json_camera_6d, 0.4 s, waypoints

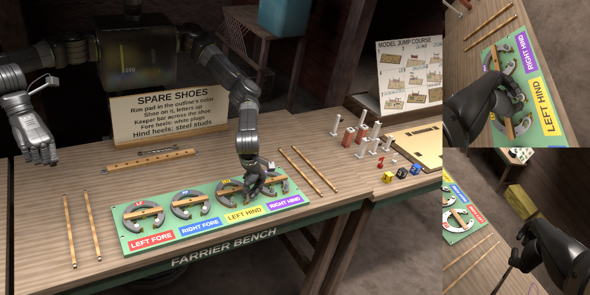R -445 38 947, -7 80 59, 70 46 -55, 10, tips 17 29 106, 17 65 108, 7 43 74, -10 40 66, -22 39 59. L 92 161 1268, -35 87 34, -68 1 -73, 18, tips 15 -31 124, 23 -63 125, 6 -64 125, -10 -40 66, -21 -39 60. Base. Camera 920, 7 -81 -59
{"right": {"position": [-0.445, 0.038, 0.947], "rotation": [0.715, -0.373, 0.591, 0.695, 0.463, -0.549], "gripper": 0.010, "thumb": [0.017, 0.029, 0.106], "index": [0.017, 0.065, 0.108], "middle": [0.007, 0.043, 0.074], "ring": [-0.010, 0.040, 0.066], "little": [-0.022, 0.039, 0.059]}, "left": {"position": [0.092, 0.161, 1.268], "rotation": [0.641, 0.490, -0.591, -0.681, 0.007, -0.733], "gripper": 0.018, "thumb": [0.015, -0.031, 0.124], "index": [0.023, -0.063, 0.125], "middle": [0.006, -0.064, 0.125], "ring": [-0.010, -0.040, 0.066], "little": [-0.021, -0.039, 0.060]}, "base": [0.000, 0.000, 0.000]}

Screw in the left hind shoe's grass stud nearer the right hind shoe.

{"right": {"position": [-0.445, 0.038, 0.947], "rotation": [0.715, -0.373, 0.591, 0.695, 0.463, -0.549], "gripper": 0.010, "thumb": [0.017, 0.029, 0.106], "index": [0.017, 0.065, 0.108], "middle": [0.007, 0.043, 0.074], "ring": [-0.010, 0.041, 0.066], "little": [-0.021, 0.039, 0.059]}, "left": {"position": [0.091, 0.161, 1.269], "rotation": [0.622, 0.498, -0.604, -0.695, -0.003, -0.719], "gripper": 0.005, "thumb": [0.015, -0.036, 0.124], "index": [0.023, -0.059, 0.125], "middle": [0.006, -0.056, 0.125], "ring": [-0.010, -0.040, 0.066], "little": [-0.021, -0.039, 0.060]}, "base": [0.000, 0.000, 0.000]}
